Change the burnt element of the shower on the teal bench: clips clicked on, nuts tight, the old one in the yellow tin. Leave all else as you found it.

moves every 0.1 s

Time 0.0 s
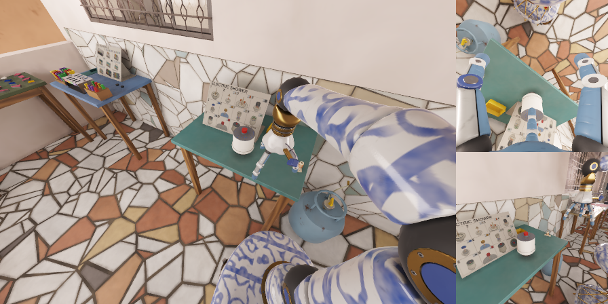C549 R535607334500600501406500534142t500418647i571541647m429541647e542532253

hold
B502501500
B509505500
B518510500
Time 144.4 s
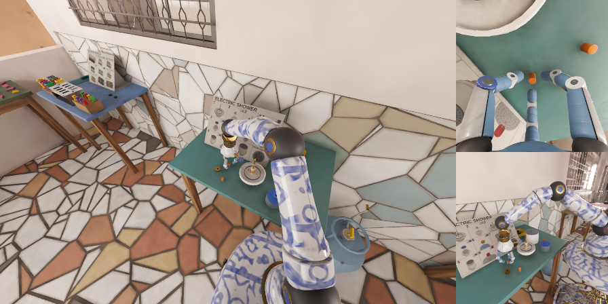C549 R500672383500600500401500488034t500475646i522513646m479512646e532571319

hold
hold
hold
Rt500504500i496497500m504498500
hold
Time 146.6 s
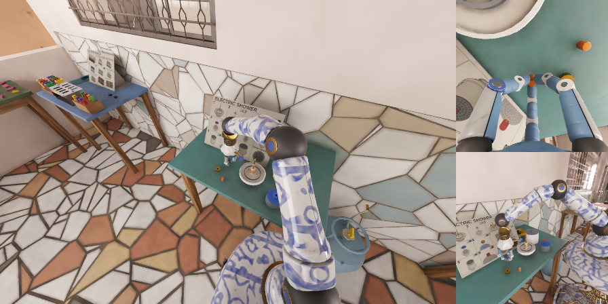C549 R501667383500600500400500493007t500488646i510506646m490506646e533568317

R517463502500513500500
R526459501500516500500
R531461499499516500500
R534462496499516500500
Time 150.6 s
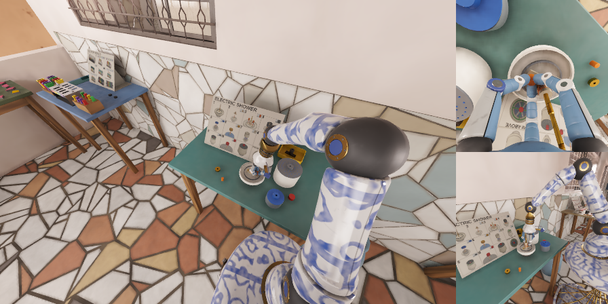C549 R535658359490599506414489550007t500488646i510505646m491505645e549545293

R500502500504500507500
R499503501t500525484m528482476
R499505501
R498507501
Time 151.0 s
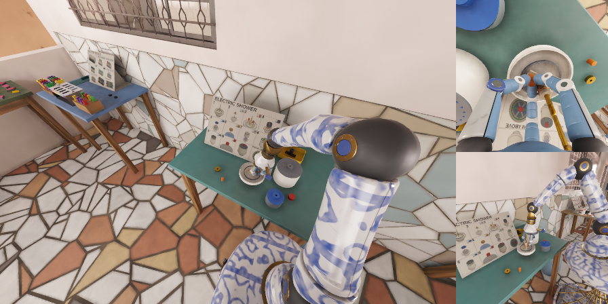C549 R535658359486599508415484549006t500488645i510505645m491506645e552545292

R498508501
R497509502
R497509502t500524485i470483475m530483475
R497510502
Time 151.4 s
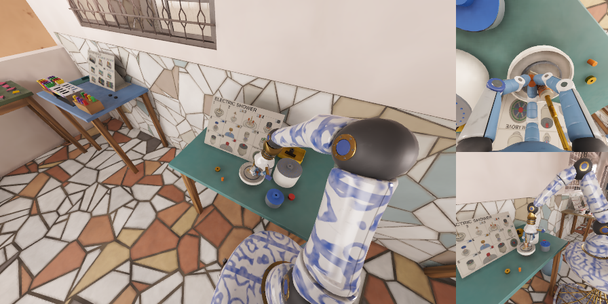C548 R535659359486599509415484549006t500489645i510506645m491506645e552545293

hold
hold
R498506502
R498503501
R498500501
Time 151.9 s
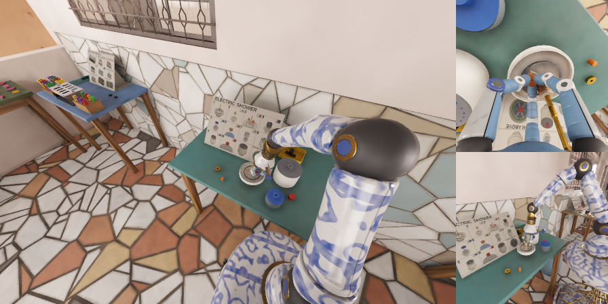C549 R535659359486599508415484549006t500489645i510506645m491506645e552545292

R498498501
R498496501
R499495501
hold
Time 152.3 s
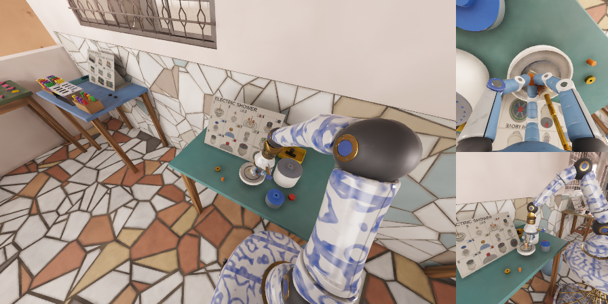C549 R535658358486599508415484549007t500488645i510505646m491506646e552544291

hold
R499498501t500513493i483491489m516490489
R499499501t500501500i499500500m501500500
Rt500499500i501500500m499500500
R499499501t500499500i501501500m499501500
Rt500499499i501501499m499501499
R499499500t500499499i501501499m498501499
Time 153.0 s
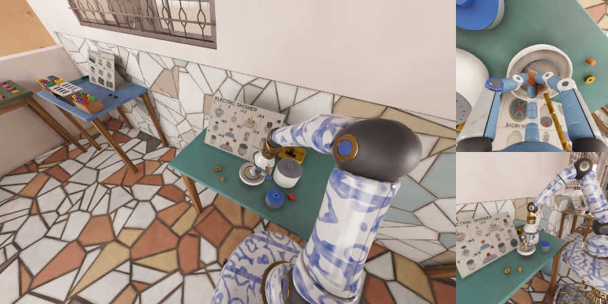C549 R535658359486599508415484549012t500485646i513507646m489507646e552544292

R499494500t500491500i508505500m491505500
R500488500t500488500i509505500m490505500
R501480500i507505501m492504501
R500473500t500498501
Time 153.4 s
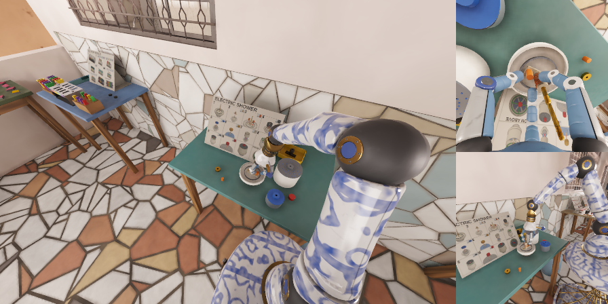C549 R535653359486599508415483549032t500474646i520511646m481511646e551543289

R500463500m498501501
R499457500
R493459500
R486468500
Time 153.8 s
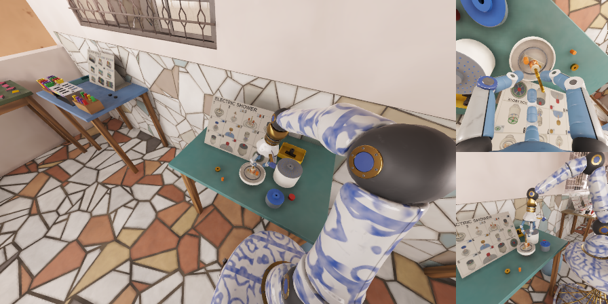C549 R533636359486599509415483549033t500475647i521512647m479512647e549539281

R476486500
R469504501499501500500
R463519501499505499500
R460528501498509497500
